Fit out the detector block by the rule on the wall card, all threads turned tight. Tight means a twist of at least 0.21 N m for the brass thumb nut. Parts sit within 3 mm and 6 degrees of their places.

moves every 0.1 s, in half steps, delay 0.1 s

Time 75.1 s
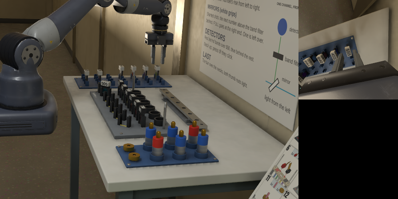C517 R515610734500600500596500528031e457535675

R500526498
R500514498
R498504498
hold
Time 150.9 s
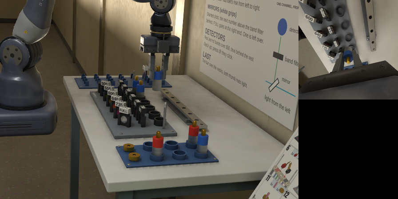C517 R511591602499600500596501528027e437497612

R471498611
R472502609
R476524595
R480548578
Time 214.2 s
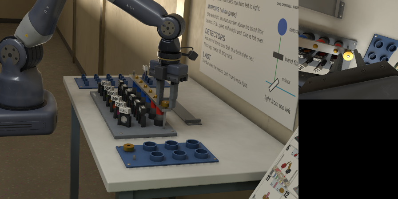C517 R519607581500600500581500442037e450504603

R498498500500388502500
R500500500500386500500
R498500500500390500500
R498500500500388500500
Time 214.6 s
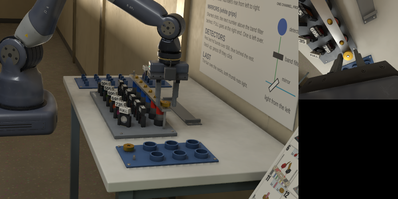C517 R519607581500600500597500523037e450504603

R498498500500390500500
R500498500500390500500
R500498500500386500500
R498500500498388502500
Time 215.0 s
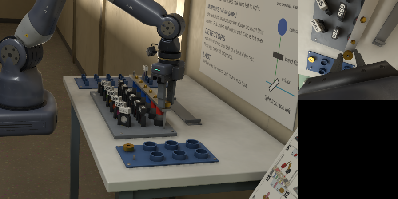C517 R519607581500600500548499588037e450504603

R498500500498388502500
R498498500500388500500
R498498500500388500500
R498498500500386500500
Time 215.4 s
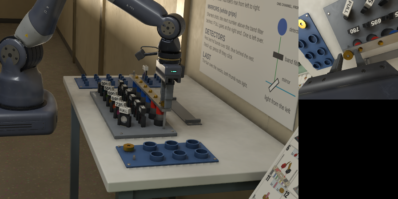C517 R519607581500600500467500594037e450504603

R500500500500388500500
R500500498500390500500
R498500500498388500500
R498498500498388500500
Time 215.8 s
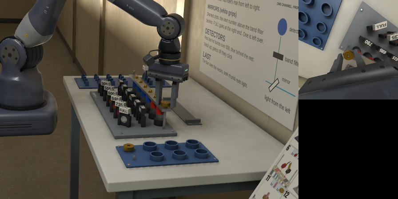C517 R519607581500600500407500538037e450504603

R498498500500386502500
R500498500500386502500
R500500500500394500463
R498500500500436500500
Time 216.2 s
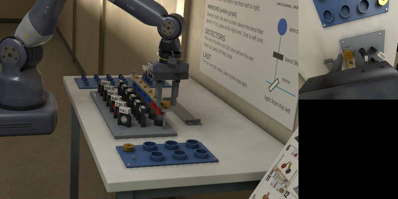C517 R519607581500600500410500456037e450505603

R498500500500476500500
hold
R500498500500508500500
R498498500500548498500
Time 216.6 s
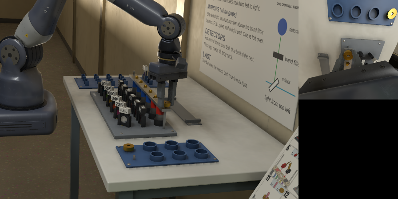C517 R519607581500600500420500440027e450505603

R498498500500590498500
R500498500500610500500
R500498500500612500500
R500498500500610498500
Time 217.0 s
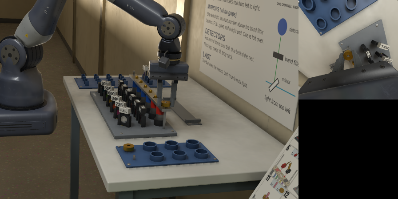C517 R519607581499600500400499501027e450505603

R500498500500612498500
R500498500500612498500
R500498500500614498500
R500498500500612498500
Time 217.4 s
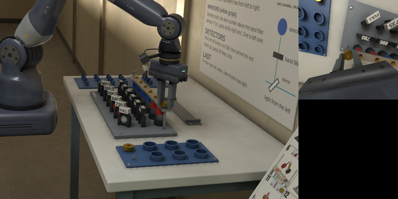C517 R518607581499600500435499576027e450505603

R500498500500612498500
R500498500500612498500
R500498500500610498500
R500498500498612498500
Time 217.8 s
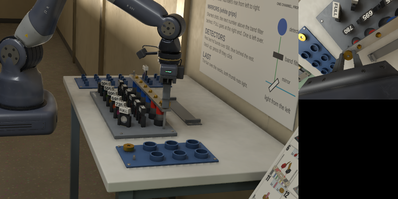C517 R518607581499600501513499599027e450505603

R500498500498612498500
R500498500500612498500
R500498500500614498500
R500500500500614498500
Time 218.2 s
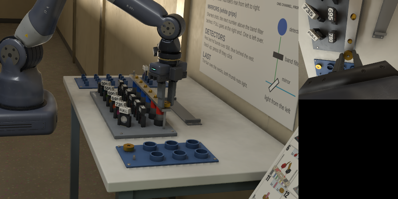C517 R518607581500600501583500556027e450505603

R500500500500614498500
R500500500500612498500
R500500500500612498500
R500500500500614498500
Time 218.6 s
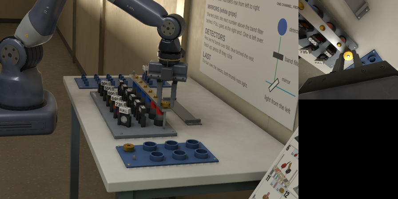C517 R519607581499600501597501476027e450505603

R500500500498614498500
R500500500498612498500
R500500500500612498500
R498500500500612498500
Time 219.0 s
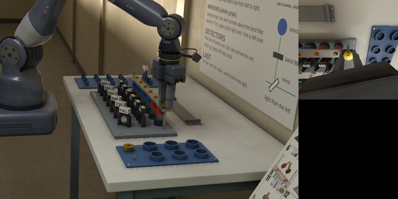C517 R519607581499600501545501411027e450505603

R498500500500604498500
R498500500500564500500
R498498500500524500500
hold
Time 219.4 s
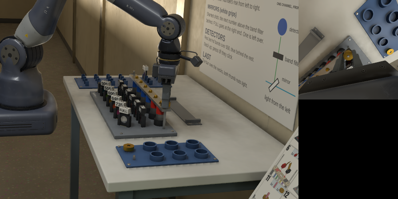C517 R519607581500600500487500401027e450505603

hold
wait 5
R498498500500500500510
hold
hold
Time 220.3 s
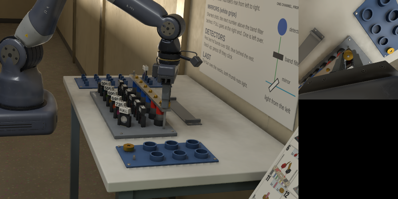C517 R519607581500600501486500401033e450505603

hold
R498500500500474500500
R498500500500428500500
R498498500498400500500
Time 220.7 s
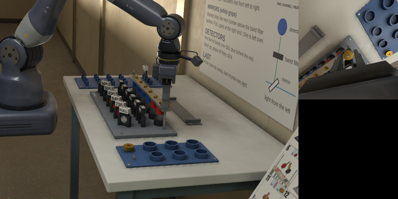C517 R518607581500600500501500400037e450505603

R500498500498390500500
R500498500500388500500
R498500500500388500500
R498500500500388500500
